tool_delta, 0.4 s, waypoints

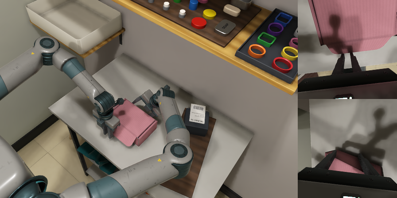R 15 1095 790, -41 85 33, 67 52 -53, 89. L -139 1104 642, -1 100 0, 78 1 -63, 23. Base. Camera 1142, 4 78 62, 100 -6 0

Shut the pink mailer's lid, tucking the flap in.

R500500499500500500500 L525500461500500500500 B500500500
